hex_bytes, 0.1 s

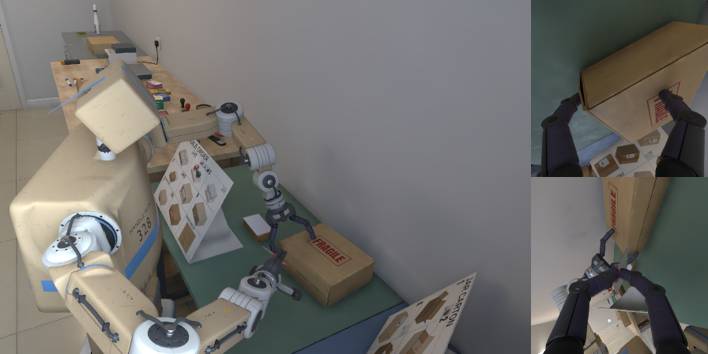R 72 690 766, 28 38 88, -36 89 -27, 0, tips 0 -6 145, 0 5 146. L 133 794 963, 43 88 -19, 88 -36 30, 110, tips 0 67 145, 0 -60 147. Base. Camera 1684, 3 50 87, 100 -5 0

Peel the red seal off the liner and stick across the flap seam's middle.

8017FC809800800800FFF8008008008008008008008008008008008003EA800800800800800800800800800
